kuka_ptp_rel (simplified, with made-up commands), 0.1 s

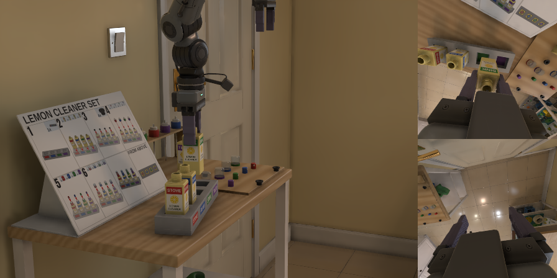R joints -38 111 22 127 -66 3 138, 348 -394 410, 0 0 -100, 0 -100 0, 94. L joints 54 85 -109 112 -38 -21 121, 225 451 177, 0 -1 -100, 22 -97 1, 44. Torso joints 760. Base. Camera -477 1834 505, 42 -88 -21, -90 -43 -1

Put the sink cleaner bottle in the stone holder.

L: PTP_REL {A1 -0.85, A2 -0.78, A3 -0.36, A4 -1.60, A5 1.42, A6 0.57, A7 -0.69}
L: GRIP(32.7)
